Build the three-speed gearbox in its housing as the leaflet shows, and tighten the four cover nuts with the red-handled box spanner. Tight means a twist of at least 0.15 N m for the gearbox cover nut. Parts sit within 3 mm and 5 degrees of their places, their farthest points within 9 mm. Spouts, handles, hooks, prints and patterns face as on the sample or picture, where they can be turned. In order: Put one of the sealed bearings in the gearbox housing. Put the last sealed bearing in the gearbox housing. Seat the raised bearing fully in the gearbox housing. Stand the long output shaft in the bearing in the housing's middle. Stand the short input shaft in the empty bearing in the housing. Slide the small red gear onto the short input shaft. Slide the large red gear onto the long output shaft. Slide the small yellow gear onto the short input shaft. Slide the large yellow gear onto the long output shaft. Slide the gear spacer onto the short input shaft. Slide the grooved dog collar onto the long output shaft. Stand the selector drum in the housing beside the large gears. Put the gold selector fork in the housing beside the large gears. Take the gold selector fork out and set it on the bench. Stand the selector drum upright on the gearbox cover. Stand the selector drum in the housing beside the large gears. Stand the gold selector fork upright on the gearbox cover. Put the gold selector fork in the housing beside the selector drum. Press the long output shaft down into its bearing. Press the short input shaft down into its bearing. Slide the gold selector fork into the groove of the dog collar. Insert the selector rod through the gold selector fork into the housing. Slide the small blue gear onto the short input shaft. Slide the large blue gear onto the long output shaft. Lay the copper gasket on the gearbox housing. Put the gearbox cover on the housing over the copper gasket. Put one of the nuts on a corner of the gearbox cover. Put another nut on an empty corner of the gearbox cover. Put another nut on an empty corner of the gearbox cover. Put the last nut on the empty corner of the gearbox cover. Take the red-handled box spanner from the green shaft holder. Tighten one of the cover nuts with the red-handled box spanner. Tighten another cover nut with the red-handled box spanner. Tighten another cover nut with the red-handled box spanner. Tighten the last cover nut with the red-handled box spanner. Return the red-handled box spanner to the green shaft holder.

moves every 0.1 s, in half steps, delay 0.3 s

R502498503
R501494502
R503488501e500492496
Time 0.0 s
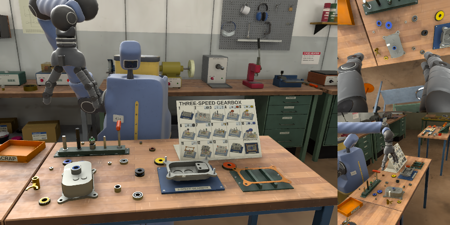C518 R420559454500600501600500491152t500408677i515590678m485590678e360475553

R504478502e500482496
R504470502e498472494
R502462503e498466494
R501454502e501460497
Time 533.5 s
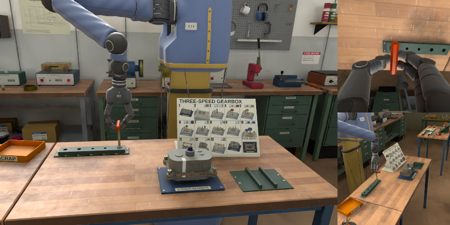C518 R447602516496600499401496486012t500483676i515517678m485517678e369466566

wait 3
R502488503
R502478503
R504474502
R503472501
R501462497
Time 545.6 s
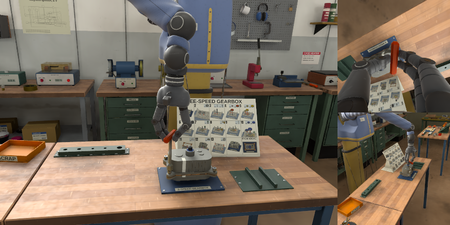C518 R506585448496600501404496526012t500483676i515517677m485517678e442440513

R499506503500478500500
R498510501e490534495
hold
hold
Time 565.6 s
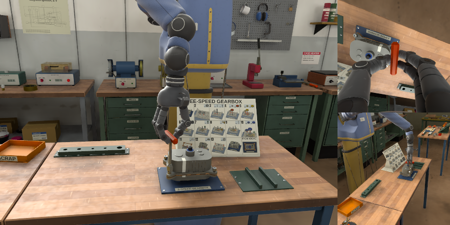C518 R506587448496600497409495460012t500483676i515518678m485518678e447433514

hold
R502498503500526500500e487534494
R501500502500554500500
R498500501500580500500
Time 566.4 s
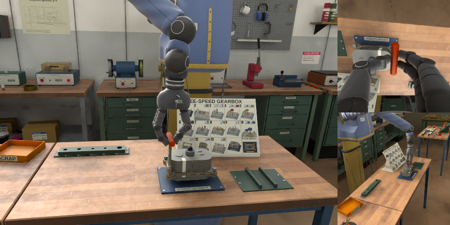C518 R506588448495600499400495494012t500483676i515518678m485518678e443441513

R501496502500604500500
R502496503500602500500
R502496503500602500500
R502498503500602500500e484542501
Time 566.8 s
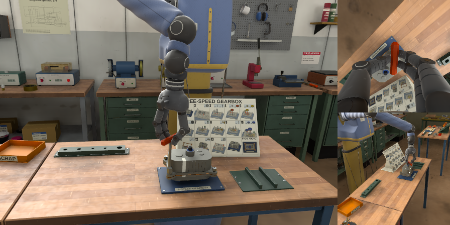C518 R506588448496600503426495567012t500483676i515518678m485518678e439450513

R501498502500604500500
R502498503500602500500
R500498504500600500500e482538505
R499496503500600500500
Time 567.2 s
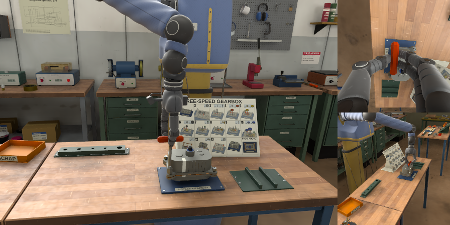C518 R506588448499600505492495600012t500483676i515518678m485518678e434458513

R502496503500600500500
R502498503500596500500t500524489i500480491m500479491
R502498503500596500500e484526505
R502496503500598500500
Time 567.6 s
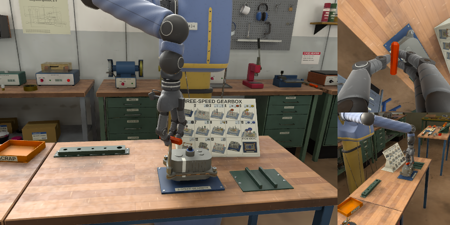C518 R506588448502600505563495577012t500483676i515518678m485518678e429465515

R502496503500598500500
R502496503500596500500
R502496503500596500500e492524505
R502498503500594500500
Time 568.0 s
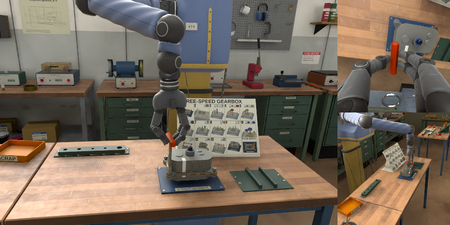C518 R506589448505600502599495515012t500483676i515517678m485517678e424471517

R502496503500594500500
R502496503500594500500
R502498503500594500500e503522498
R502498503500594500500
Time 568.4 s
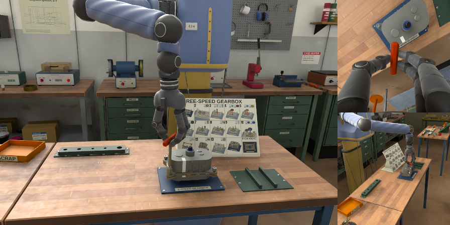C518 R506589448505600498584495447012t500483676i515517678m485517678e422477518

R502496503500590500500e504516500
R504494502500574500500e509492496
R504496502500552500500e513470491
R504496502500528500500
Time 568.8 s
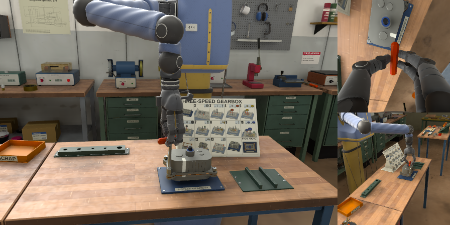C518 R506589448503600496529495404012t500483676i515517678m485517678e421482518

hold
hold
hold
R502488503498492501500
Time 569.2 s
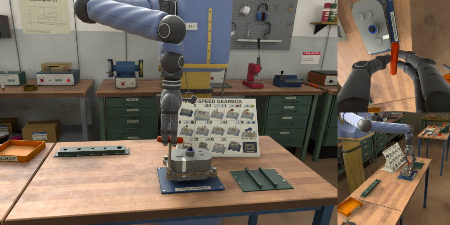C518 R506589448501600496489496401012t500483676i515517678m485517678e423478518

R503480505498482501500
R502482503500468500500e502466496
R502490503500454500500e502466496
R501492502500432500500e499478498
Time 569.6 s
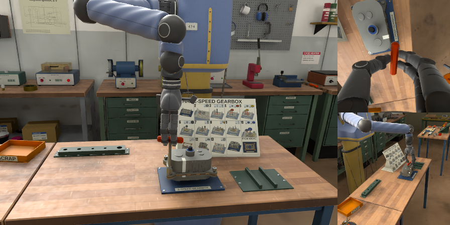C518 R506588448501600495491495401012t500483676i515517678m485517678e422478518

R501496502500414500500e500486500
R501496502500408500500
R502496503500406500500e509478496
R501494502500404500500
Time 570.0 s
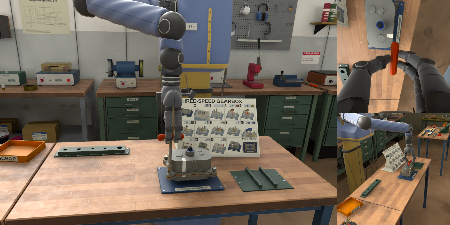C518 R506586448503600496526495403012t500483676i515517678m485517678e422471518

R502496503500406500500
R502498503500406500500
R503494501498404501500e521476491
R501496502498402501500
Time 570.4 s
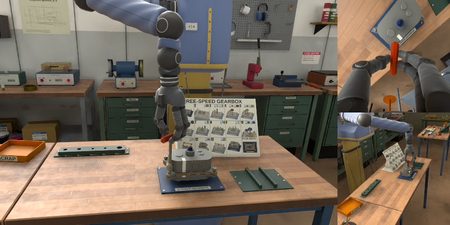C518 R506586448505600498582495443012t500483676i515517678m485517678e423466517

R501496502500400500500e531466489
R502496503501402502500
R503494501499400503500
R503494501500400500500
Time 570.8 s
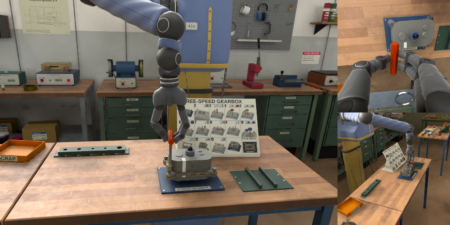C518 R506586448505600502599495512012t500483676i515517678m485517678e426461516

R501496502500402500500e534472490
R501496502500402500500
R504496502498398501500e540466491
R502496503498398501500
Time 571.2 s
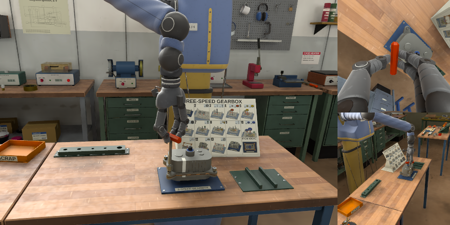C518 R506586448502600505565495576012t500483676i515517678m485517678e432453514

R504494502500398500500
R504496502500396500500e542462494
R502496503498394501500
R502494503498392501500
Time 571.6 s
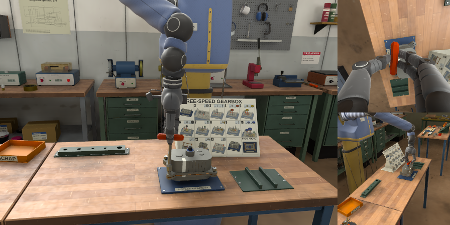C518 R506586448499600505496495600012t500483676i515517678m485517678e439445513

R504496502500392500500
R504496502500394500500
R502496503498394501500e539464501
R502494503498400501500
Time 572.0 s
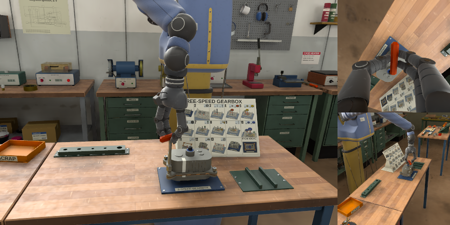C518 R506586448496600502426495567012t500483676i515517678m485517678e447436513

R502494503500404500500e522480500
R502496503500424500500e493510497
R499500503500446500500e473532496
R499508503500470500500e472540494
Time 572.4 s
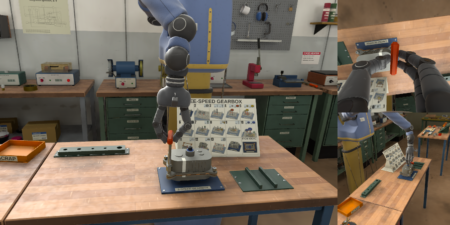C518 R506586448495600498400495495012t500483676i515517678m485517678e454427514

R501510502500488500500e483536492
R504506502e493528493
hold
hold
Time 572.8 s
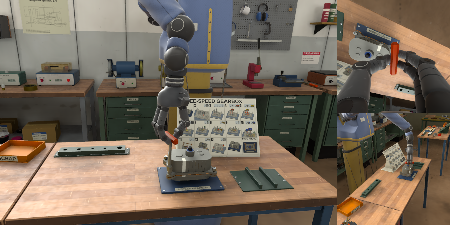C518 R506587448497600497411495454012t500483676i515517678m485517678e450429514

hold
R501498502500526500500e485530495
R501500502500554500500
R499500503500580500500
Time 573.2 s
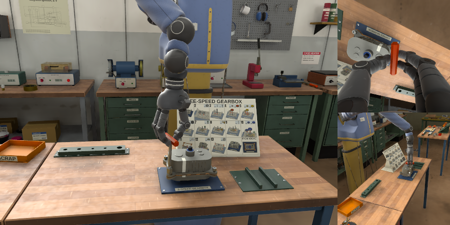C518 R506588448496600497412495452012t500483676i515517678m485517678e449432514

R501498502500598500500
R501498502500604500500
R502498503500606500500
R502498503500608500500e485546495
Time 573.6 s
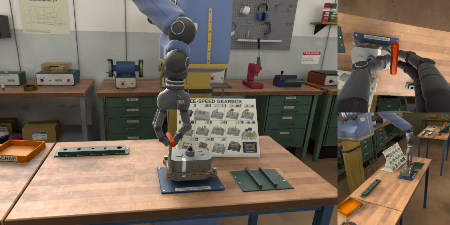C518 R506589448496600498401495487012t500483676i515517678m485517678e445438513

R501496502500608500500
R502496503500608500500
R499496503500606500500
R499498503500602500500e486538500
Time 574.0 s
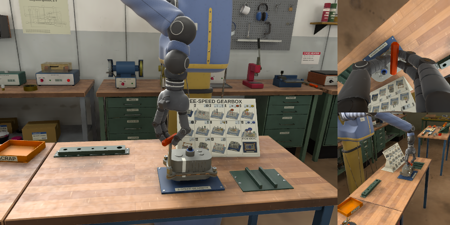C518 R506589448496600502421496561012t500483676i515517678m485517678e440447512

R500498504501602502500
R502496503500600500500
R502496503500602500500
R500496504500600500500
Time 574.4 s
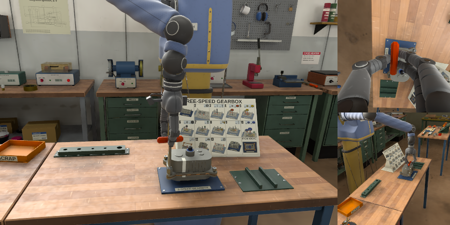C518 R506589448499600505488495599012t500483676i515517678m485517678e435455513

R502498503502598499500e486536504
R502498503500598500500
R502498503500598500500
R502498503500598500500
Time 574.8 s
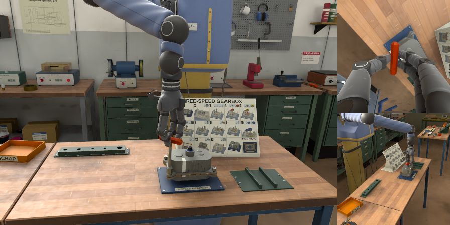C518 R506589448502600504559495581012t500483676i515517678m485517678e429463515

R502498503502598499500e486530504
R502496503500596500500
R502498503500594500500
R503496505500594500500
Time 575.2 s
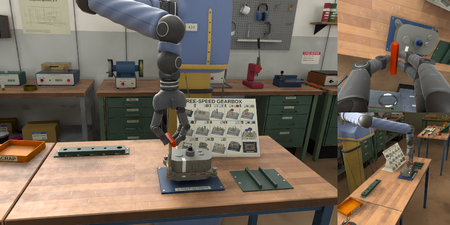C518 R506589448505600502598495520012t500483676i515517678m485517678e425470516

R502498503500596500500e497524502
R504498502500596500500
R504496502500596500500
R502496503500594500500
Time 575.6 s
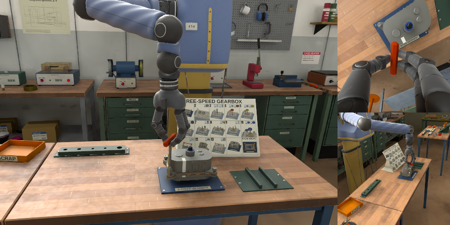C518 R506589448505600499587495451012t500483676i515517677m485517678e422476518

R502496503499592498500e503514498
R502498503500578500500e510480493
R502496503500486500500e503504498
Ri500483493m500477490
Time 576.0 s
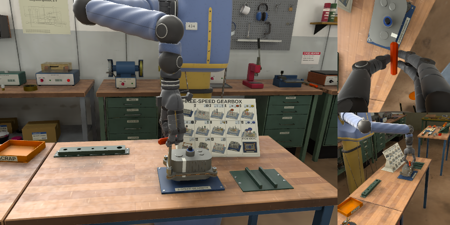C518 R506589448503600496535495406012t500483676i515516677m485518678e421480518

hold
hold
hold
R504494502500514500500e507492496
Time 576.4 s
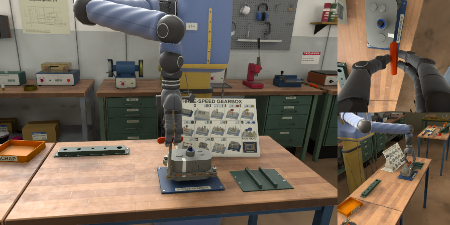C518 R506589448503600496524495403012t500483677i515516677m485518678e421480518

R504494502498528501500e508480495
R502494503498532501500e508472495
R502496503500532500500
R501496502500534500500
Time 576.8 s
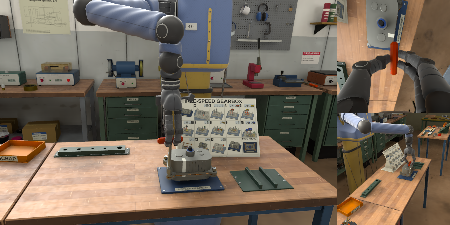C518 R506589448503600496521496402012t500483677i515517677m485518678e422480518

R501496502500532500500
R502496503500496500500
hold
hold
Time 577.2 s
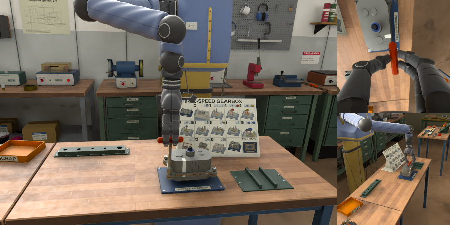C518 R506589448501600496498496400012t500483677i515515677m485520678e423476517

hold
hold
R501496502500490500500e505482497
R501494502500482500500e508462495
R502486503500486500500e507460496
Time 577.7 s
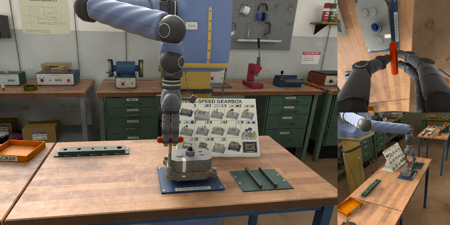C518 R506589448501600496500496400012t500483677i515516677m485519678e423477518

R502478503
R502472503e506474498
R502468503500498500500e506466498
R504452502500488500500e509450499
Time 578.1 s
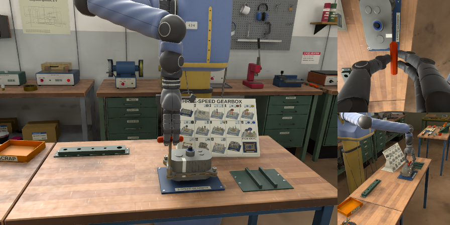C518 R506588448502600496509496401012t500483677i515516677m485518678e423470517

R506442506500472500500e508434502
R513436509500446500500e511430502
R517444515501422502500e511446502
R522454519500410500500e513458501
